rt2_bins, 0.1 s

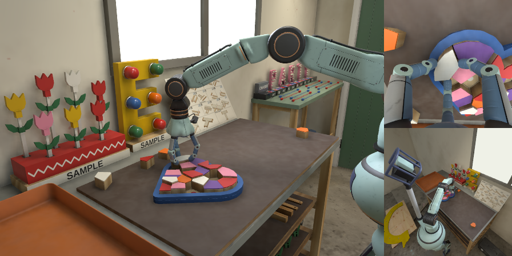R 578 316 60, -1 -3 -100, -91 42 0, 45, tips 0 -31 146, 26 15 146, -27 14 147. Base. Camera -68 1036 481, 61 -73 -31, -77 -64 -2

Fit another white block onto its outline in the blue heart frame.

0 128 128 128 128 128 128 165 128 126 128 130 129 128 126 129 128 128 128 128
